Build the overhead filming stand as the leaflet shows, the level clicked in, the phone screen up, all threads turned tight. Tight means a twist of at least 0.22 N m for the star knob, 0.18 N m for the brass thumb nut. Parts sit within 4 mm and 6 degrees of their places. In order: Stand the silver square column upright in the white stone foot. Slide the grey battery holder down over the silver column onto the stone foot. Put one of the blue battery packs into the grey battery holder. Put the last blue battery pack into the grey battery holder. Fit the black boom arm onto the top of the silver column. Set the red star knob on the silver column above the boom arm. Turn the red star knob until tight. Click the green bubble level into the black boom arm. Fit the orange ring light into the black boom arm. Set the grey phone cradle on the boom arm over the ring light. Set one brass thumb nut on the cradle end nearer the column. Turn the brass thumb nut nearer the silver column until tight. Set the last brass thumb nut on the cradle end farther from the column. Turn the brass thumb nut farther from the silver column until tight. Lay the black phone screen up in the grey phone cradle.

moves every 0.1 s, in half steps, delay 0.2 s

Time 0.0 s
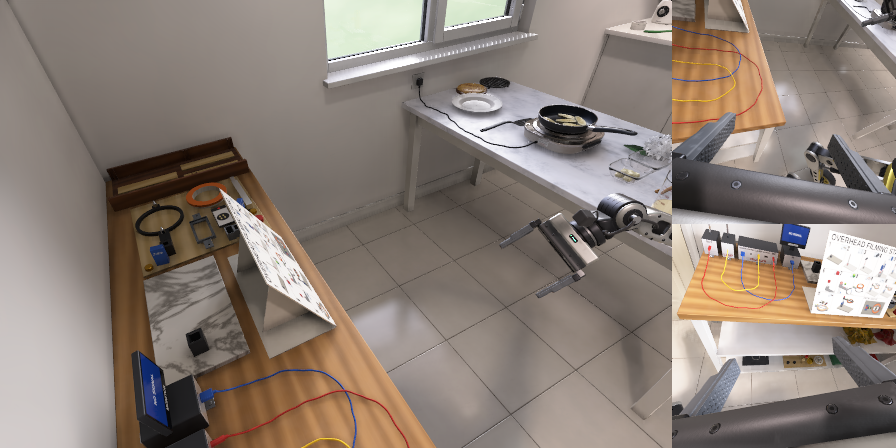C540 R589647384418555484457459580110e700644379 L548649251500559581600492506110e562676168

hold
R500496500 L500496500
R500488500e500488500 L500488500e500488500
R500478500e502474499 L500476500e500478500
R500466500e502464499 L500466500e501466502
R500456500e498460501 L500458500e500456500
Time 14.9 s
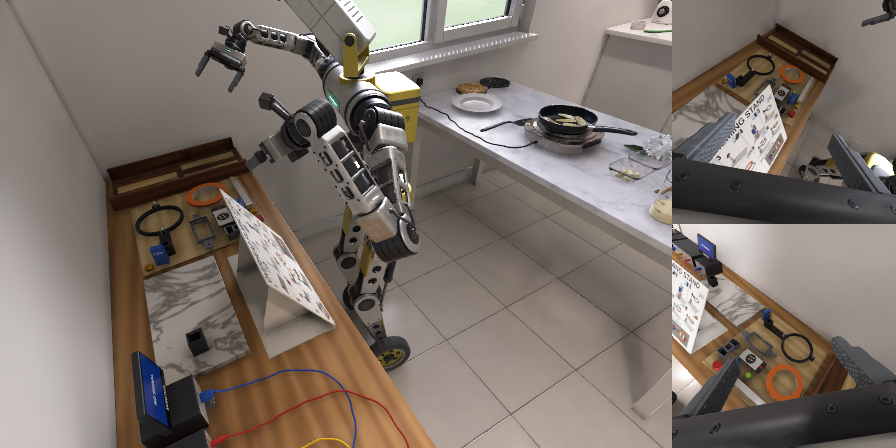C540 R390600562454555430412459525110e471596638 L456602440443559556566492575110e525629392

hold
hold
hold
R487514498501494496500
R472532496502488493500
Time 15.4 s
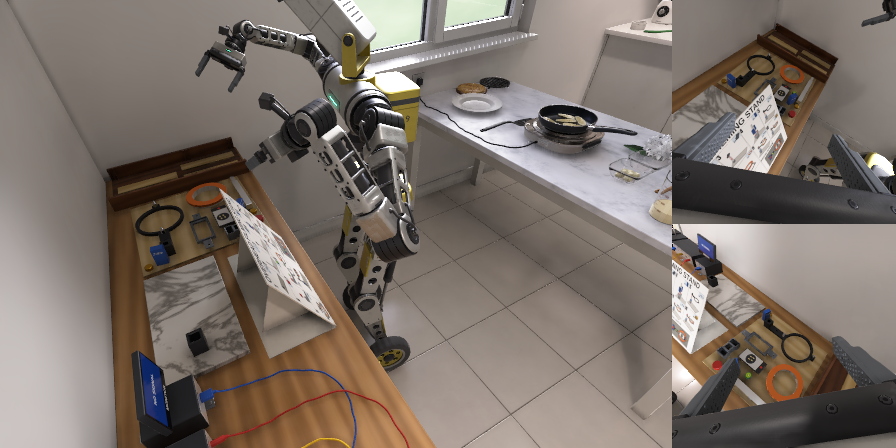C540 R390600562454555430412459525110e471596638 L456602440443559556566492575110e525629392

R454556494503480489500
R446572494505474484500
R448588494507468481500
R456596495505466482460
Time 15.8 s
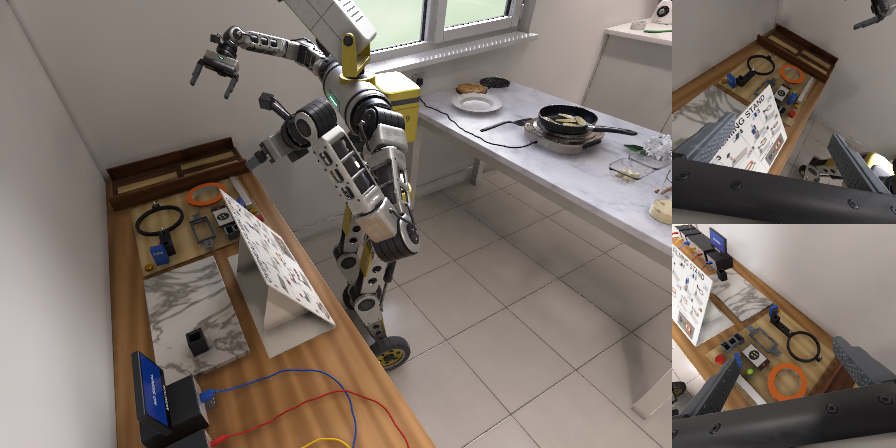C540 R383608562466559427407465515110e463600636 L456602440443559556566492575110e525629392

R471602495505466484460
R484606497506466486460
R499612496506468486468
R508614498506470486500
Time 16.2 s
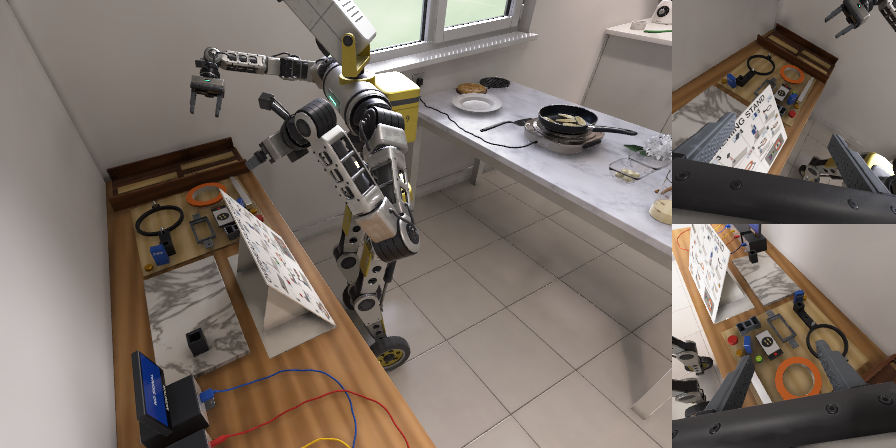C540 R375629560493564424403478489064e447610625 L456602440443559556566492575110e525629392

R516612499507474487500
R523612501507476489500
R530612501508480491500
R534610500508484491500
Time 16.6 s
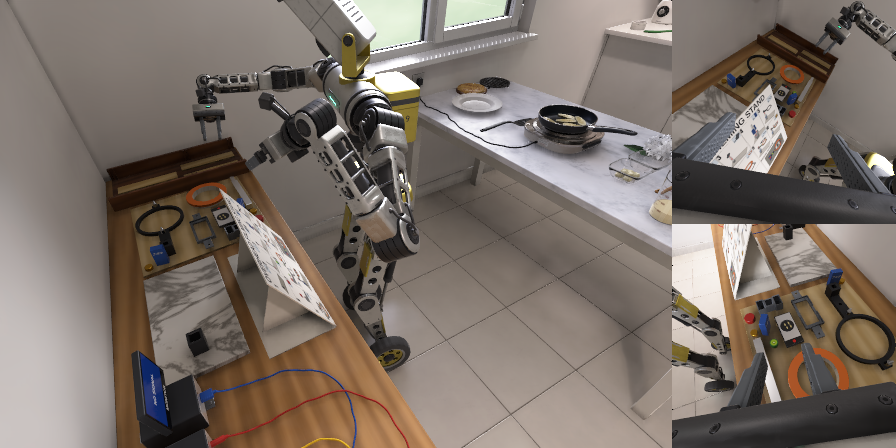C540 R378653560516567427406488468042e439618616 L456602440443559556566492575110e525629392

R536608501508486493500
R536608501507488496500
R534608500507490496500
R530602501507490496500
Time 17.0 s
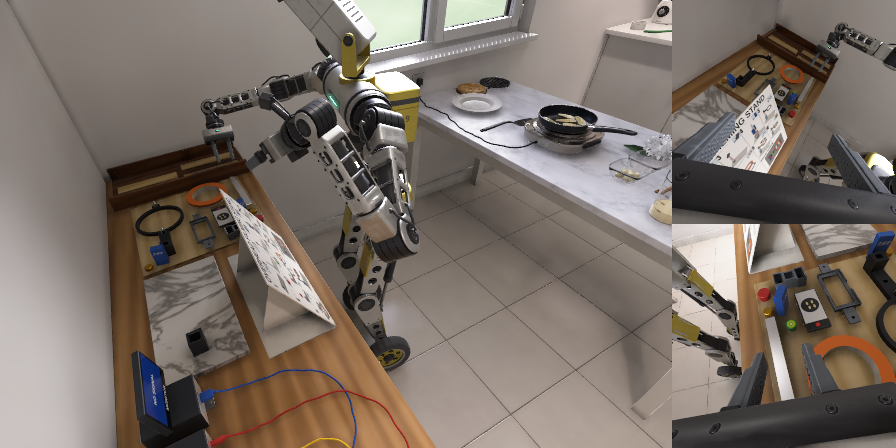C540 R385676560529569434410496456042e438625611 L456602440443559556566492575110e525629392

R519582500505494496500
R508556499
R504528501
hold
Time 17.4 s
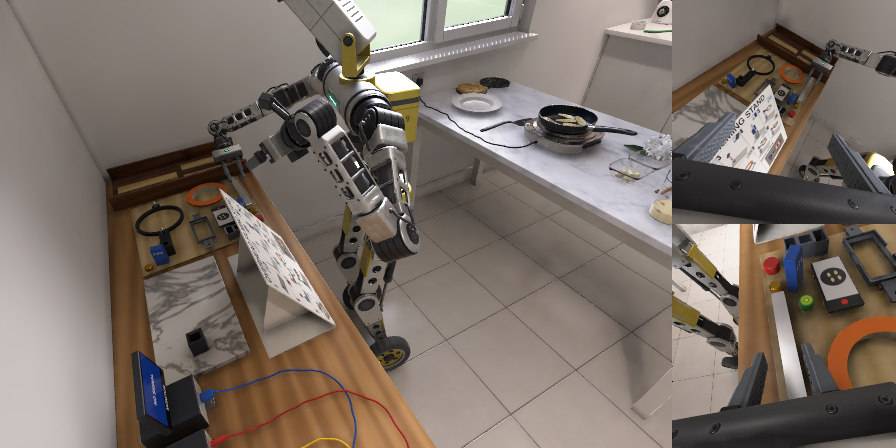C540 R390696560535570438413500451042e438633606 L456602440443559556566492575110e525629392

R498498501500498500500
hold
hold
R501510496
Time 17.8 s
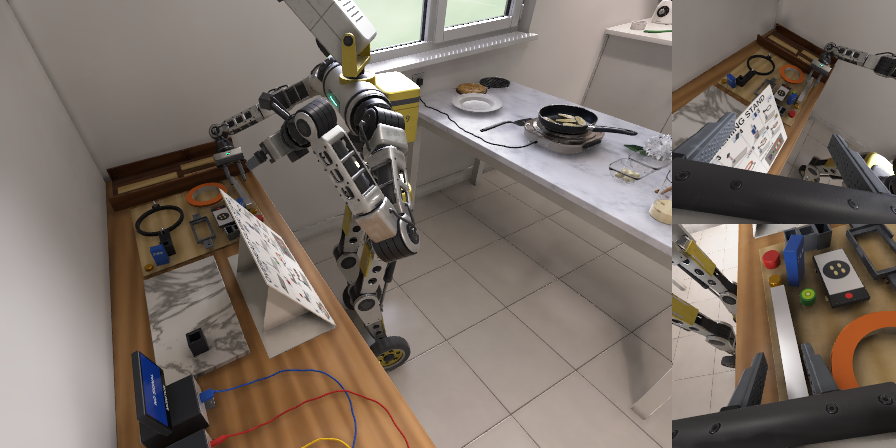C540 R390698560535570438413500450042e438634605 L456602440443559556566492575110e525629392

R503522489
R503534482
R500538481
R500534487
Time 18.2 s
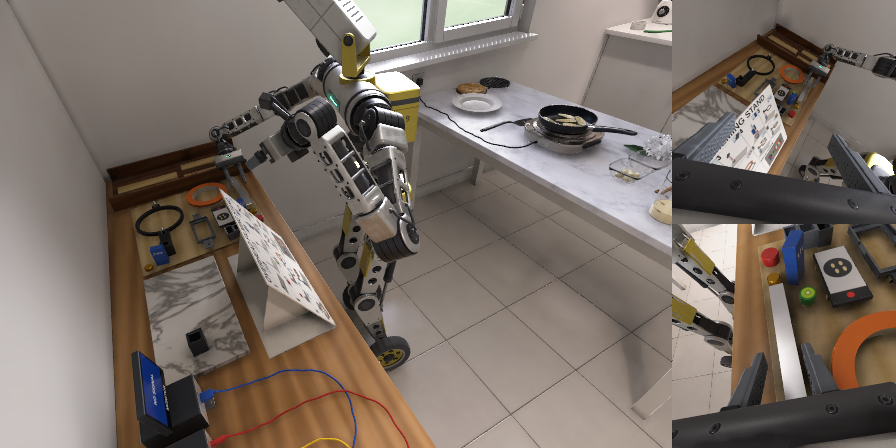C540 R391701559535570438413500450042e438635603 L456602440443559556566492575110e525629392

R501526496
hold
R500504500
hold
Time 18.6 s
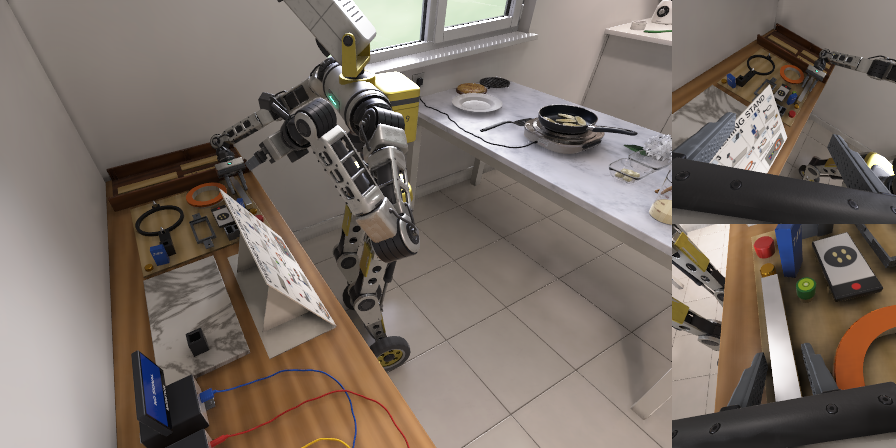C540 R391707556535570438413500450042e436638598 L456602440443559556566492575110e525629392

R500500500500498500460
R500500500500498500460
R499500498500500500477
hold
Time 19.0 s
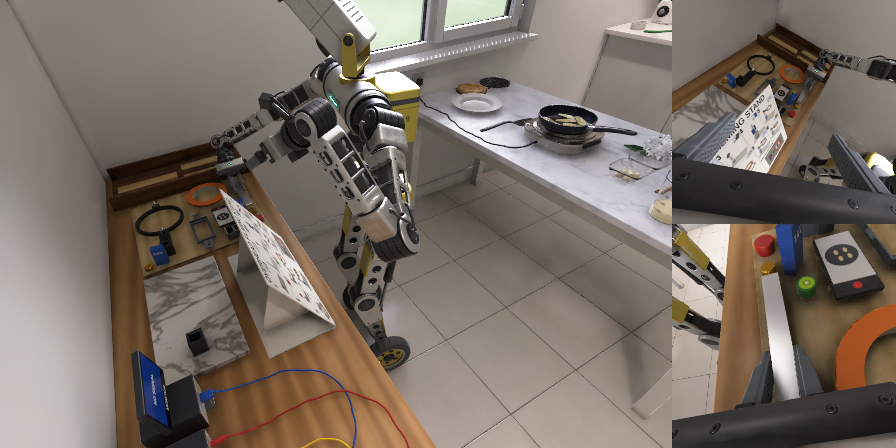C540 R391707556536570439414500450023e436638597 L456602440443559556566492575110e525629392

R500492500
R500478500
R487454500503504501500
R464428499506510505500
R439418498511516507500
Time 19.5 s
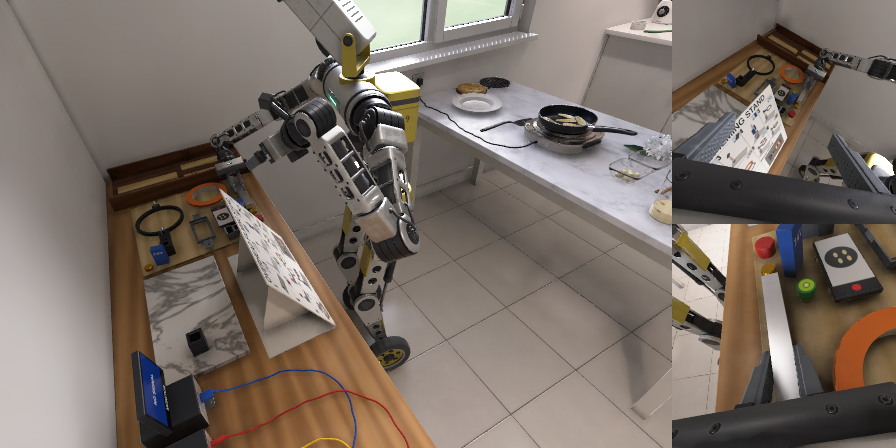C540 R391706556536571439413500450024e437638599 L456602440443559556566492575110e525629392

R417424497515522508500
R406436496517528507500
R404444495519532507500
R413452498521534506500
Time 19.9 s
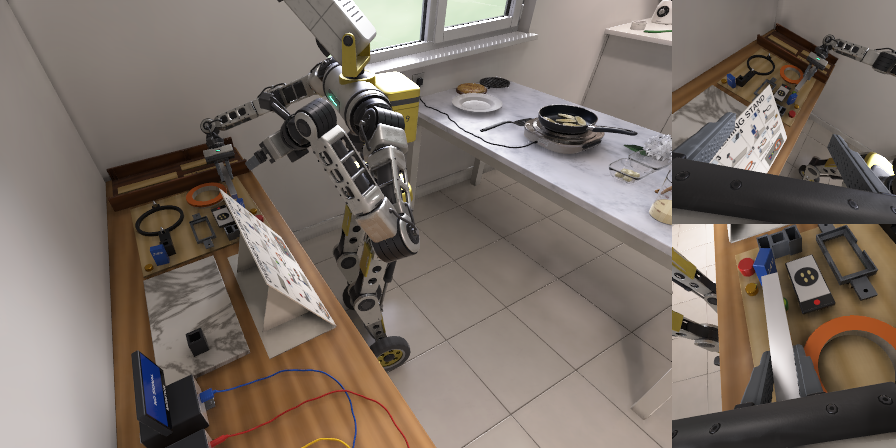C540 R379691556526577441408500460024e433630601 L456602440443559556566492575110e525629392

R427456500518534505500
R442462502518534503500
R452466501518536503500
R463470501515536501500
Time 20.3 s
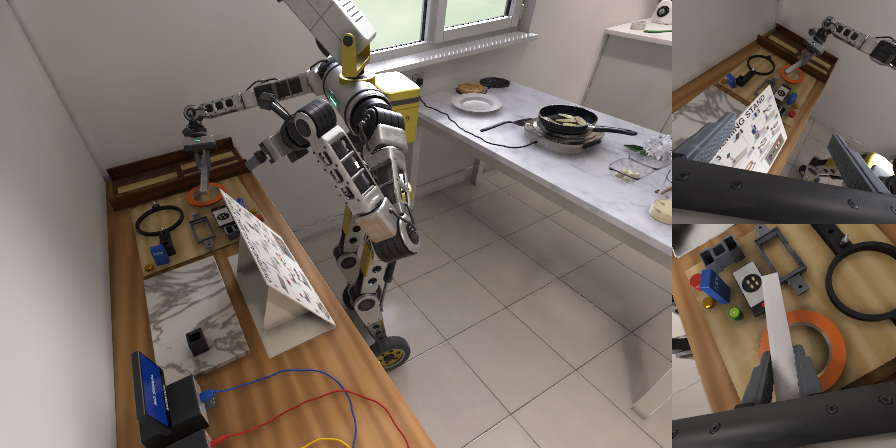C540 R361680556509585449401500483024e426622593 L456602440443559556566492575110e525629392

R469472501515536500500
R473474502514536498500
R480476502514536498500
R486476502512536498500
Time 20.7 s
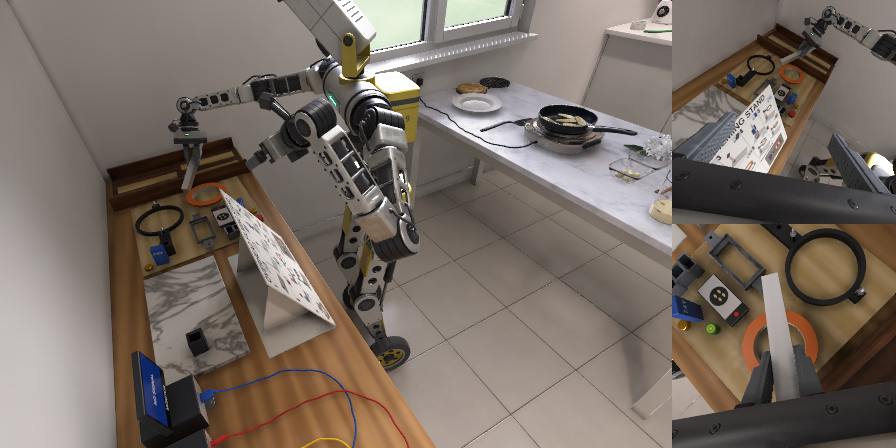C540 R352673556496591459400500510024e425617592 L456602440443559556566492575110e525629392

R491478505511538496500
R497480505511538494500e499478509
R503482503511536494500
R506480505511536494500
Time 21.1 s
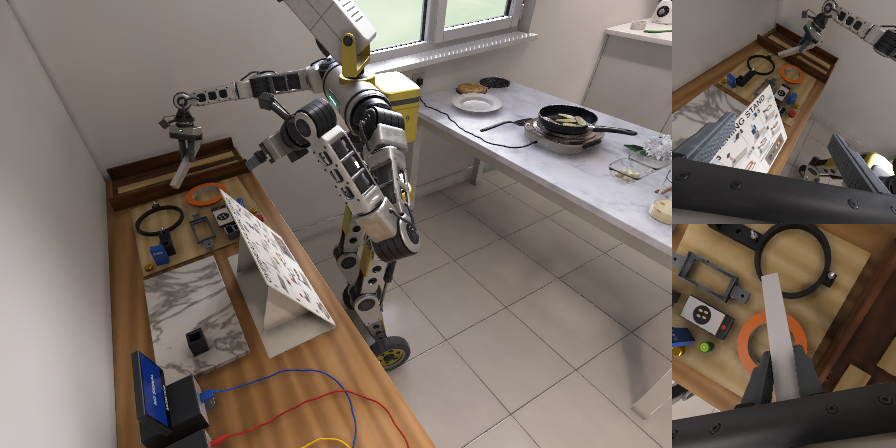C540 R348669557488595470407500536024e424614593 L456602440443559556566492575110e525629392

R510482505510538493500
R514484506508538491500
R516486505508538491500
R518484505508538491500
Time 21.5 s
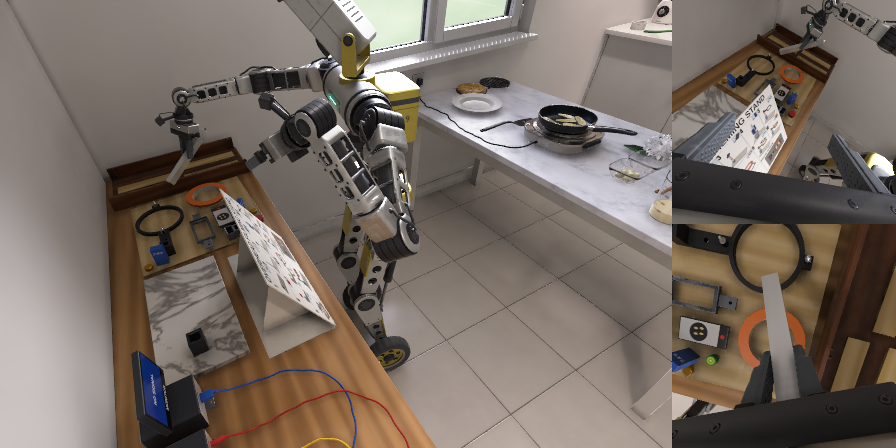C540 R349665558486597482420500560024e424610595 L456602440443559556566492575110e525629392

R520484504508538491500
R524486503506538492500
R525486505506538492500
R527486504505538490500
